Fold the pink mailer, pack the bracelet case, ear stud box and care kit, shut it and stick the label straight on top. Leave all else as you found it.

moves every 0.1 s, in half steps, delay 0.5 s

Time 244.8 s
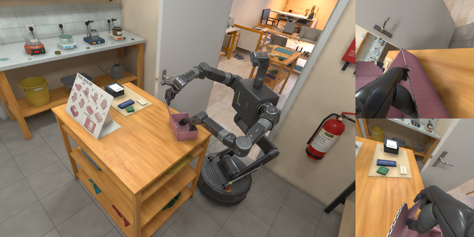C537 R504696550483597486481511598028t512518624i516578625m506544574r490540566l478539559e564650593 L542737529474596494530502405096t514514622i522391623m504393625r488393622l472397603e615695455

R516500473513524531500t506493501e530506441
R520500466511516537500t505492501 Li501504502
R518502460506504530500t504491501 Lt504492503
R514502461499492515500t503491501
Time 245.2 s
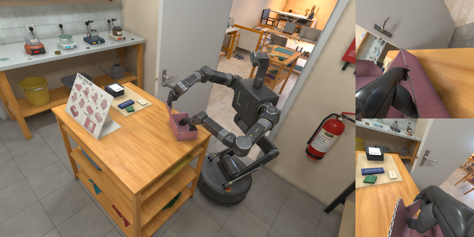C537 R507695548469595502503499600025t514520624i515577625m506544574r490540566l478539559e567652583 L542737529474596494531502405096t514514622i521392623m503394625r488393622l472397603e615695455

R505502466493480498500t501491500e494506506 Lt505491503e504508499
R501502472487472486500t500492500i499498500e481506524
R497504478484468478500t499493500i499497500e475512536 L504514501499500498500m502501500
R494504483484466478500t498498500i500497500e474510541 Li502504501
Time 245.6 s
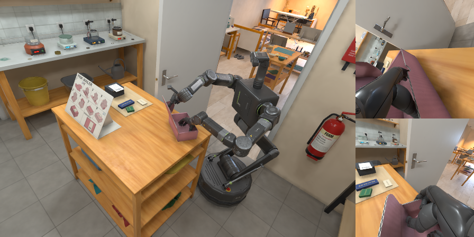C537 R509694543450586514518494598026t518520624i515578625m506544574r490540566l478539559e572653574 L542736529474596494531502405096t515514623i521394624m503394625r488393622l472397603e615695455

R493502487487470481500t498509499i501492499m500500499e478512535
Rt499518498i502485498m500500497r500500497l501500497
R500500500498500501500t499511499i502491499m500500497 Li501505502
R504498505507516513500t499495501i501502501m500500502r500500501l500500501
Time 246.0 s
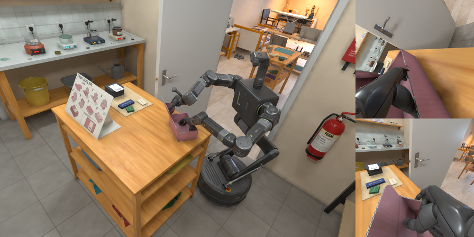C537 R510695537451587504505499600033t518514624i514580625m506544574r490540566l478539559e570654578 L542736529474596494531502405096t515513623i521394624m504393626r488393622l472397603e615695455

R508496512513526519500i500506501m500500502r500500502l500500502e515504469
R508494518515532520500t499490501i500507501m500500502e524494464 Li501506501m500501500
R507488525514532521500t500493500m500500501r500500501l500500501e526478465 Lt506491503
R504480528514528521500e527472469 Li501507502e503508501
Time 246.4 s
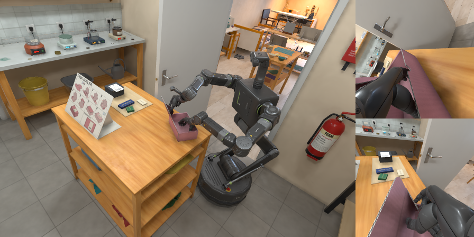C537 R510695534460591491490506599019t516525623i515573625m506544572r490540564l479539558e567655582 L542736529474596494531502405096t515513623i521393624m505394625r488393622l472397603e615695455

R507460525510522518500e530462477 Li501509503
R512440515i500499499e529456481 Li501511503
R515426507t502500500i500498499e529450486 Li501512503m499500500
R513426506e526456491 Li500513503
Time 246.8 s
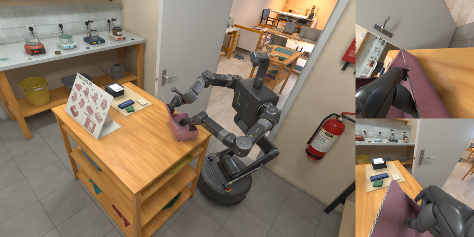C537 R511695537450586505507498600030t514516625i515579626m506544574r490540565l479539559e571654576 L542736529474596494531502405096t515513623i521394624m505394625r488393622l472397603e615695455

R508446506i500499500e520470491 Li500514504
R502470506t502501500i500499500 Li501514504
Li501513503
Rt500502500 Lt506490502
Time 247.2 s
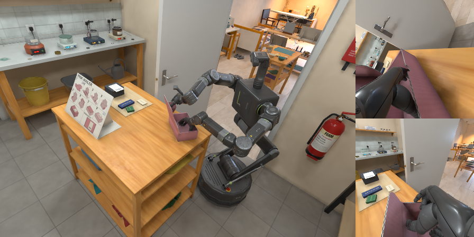C537 R512686541443581517520494598032t514514624i515579625m506544574r490540566l478539560e577646572 L542736529474596494531502405096t515512623i521395624m505394625r488393622l472397603e615695455

hold
R501498502
Lt506489503
hold
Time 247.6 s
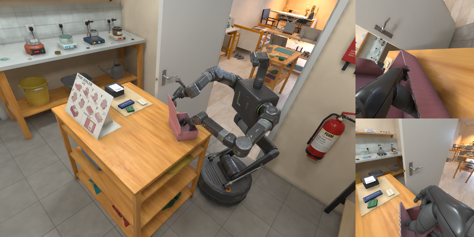C537 R513677541443581517520494598031t516515624i515578625m506544574r490540566l478539560e579642572 L542736529474596494530503405096t515513623i521397625m504394625r488393622l472397603e615695455

hold
hold
hold
Lt506489503
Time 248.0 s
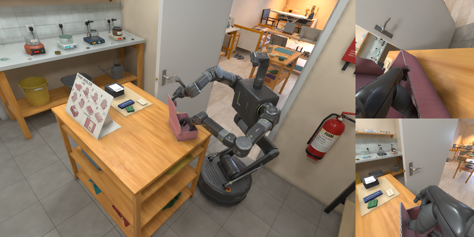C537 R513677541443581517520494598029t515517624i515578625m506544574r490540566l478539560e579642572 L542736529474596494530503405096t515513623i521398625m504394625r488393622l472397603e615695455

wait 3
R501496504501484496500e488484527
R502494506501470491500e479472554 Li502511502
R504490505500460489500e473470569
R506490500500458487500e473482562 Li502511503
R510490492502458487500e475494555
R511490488502458489500e484488546
R512492485504460488500e495482535
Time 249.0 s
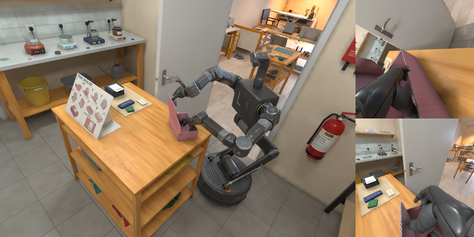C537 R513677541444582514514493599029t515517624i515578625m506544574r490540566l478539560e577639576 L542736529474596494530503405096t515512623i521398625m504394625r488393622l472397603e615695455

R513490483504460488500 Lt505491503i501510502
R515490482506460487500 Lt505492502
R516490480507458489500 Lt505493502i501509502
R515490478507458491500
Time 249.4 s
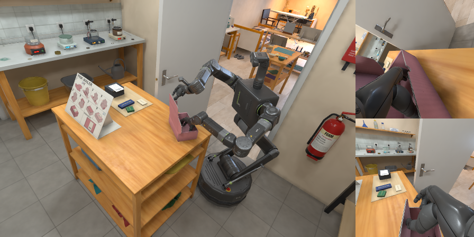C537 R515676540449586500486492599029t515517624i515578625m506544574r490540566l478539560e573636587 L542736529474596494531503405096t516512623i521399626m504394625r488393622l472397603e615695455

R517492475507460491500 Lt505493502
R517492471509460490500 Lt505494501
R517492471509460490500 Lt505495501
R517492471511460490500e506490504
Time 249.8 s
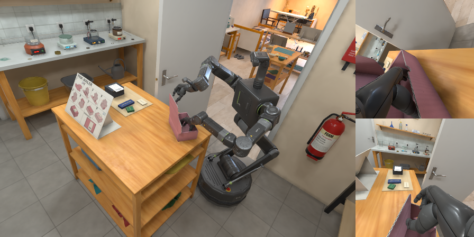C537 R518674536457590490459490591029t515517624i515578625m506544574r490540566l478539560e573633592 L542736529474596495531503405096t515512623i521399626m504394625r488393622l472397603e615695455

R517492471512460492500 Lt504495501
R519492468513460493500 Lt504496501
R518494466513458493500
R516494467513460493500
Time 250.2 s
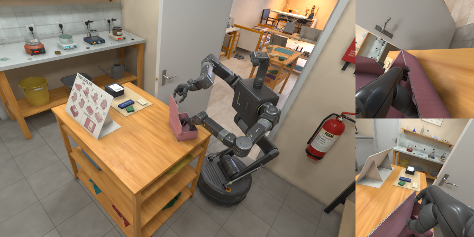C537 R521673530467593485435489575029t515517624i515578625m506544574r490540566l478539560e573631595 L542736529474596495531503405096t515512623i521399626m504394625r488393622l472397603e615695455

R516496467513460493500
R516496467513460495500
R516496467513460495500
R515496465513460495500
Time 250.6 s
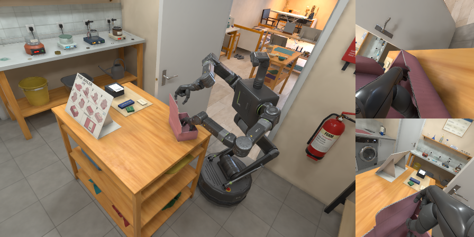C537 R525672524476596485417487554029t515517624i515578625m506544574r490540566l478539560e574630595 L542736529474596495531503405096t515512623i521399625m504394625r488393622l472397603e615695455

R513498466514460497500
R512500466514460497500
R512500468515460499500
R510500469515460499500
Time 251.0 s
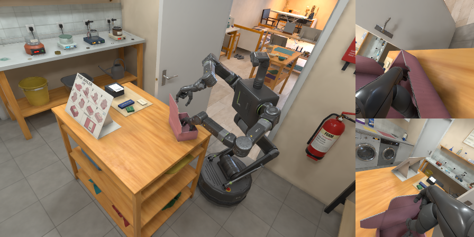C537 R528672517483598489405487528029t515517624i515578625m506544574r490540566l478539560e574631594 L542736529474596495531503405096t515512623i521399626m504394625r488393622l472397603e615695455

R510502469515460499500
R508504468515460499500e487532481
R505506471517462500500e485542480
R501508472517462500500e488538479 Lt504496500
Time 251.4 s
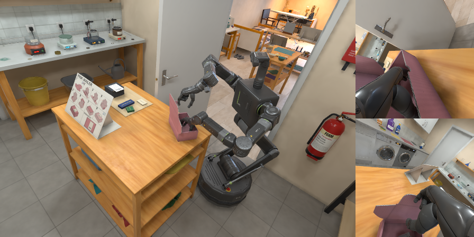C537 R531672510488599495401488501029t515517624i515578625m506544574r490540566l478539560e573632591 L542736529474596495531503405096t515512623i521399626m504394625r488393622l472397603e615695455

R500508475518462502500
R498510475516462503500 Lt505496500i501510502
R497512478518460502500 Lt505496501
R492514482518462502500 Lt504495501
